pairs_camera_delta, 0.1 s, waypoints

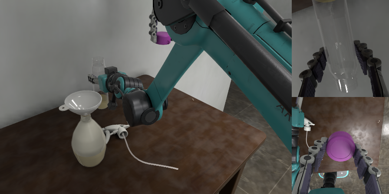R 55 -198 718, -3 85 52, 91 -19 36, 51. L -174 -81 847, -49 -23 84, -86 24 -44, 53. Camera 524, 3 -85 -52

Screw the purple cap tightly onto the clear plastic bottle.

R: position x=-2 y=+0 z=+0 grip=-9 | L: position x=+20 y=-26 z=-27 rotation rx=-0.2 ry=-0.1 rz=-0.2 grip=-9
